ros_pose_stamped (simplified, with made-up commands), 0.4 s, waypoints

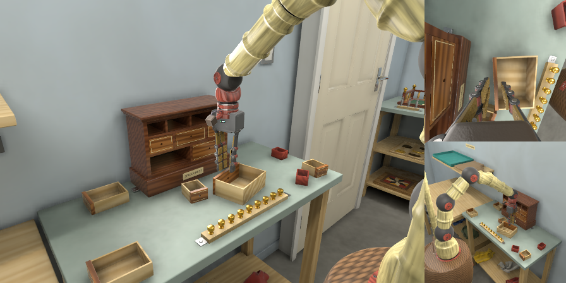R 595 110 75, -1 0 -100, -86 -51 1, 28. Base. Camera -142 471 462, 86 -36 -35, -39 -92 0
pose: {position: {x: 0.5955, y: 0.1099, z: 0.0754}, orientation: {x: 0.870, y: -0.493, z: -0.004, w: 0.003}}
gripper: {position: 0.0278}
base: {forward: 0.0000, left: 0.0000, turn_left: 0.000}

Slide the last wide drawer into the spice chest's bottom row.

pose: {position: {x: 0.5948, y: 0.1099, z: 0.0575}, orientation: {x: 0.870, y: -0.493, z: -0.003, w: 0.002}}
gripper: {position: 0.0000}
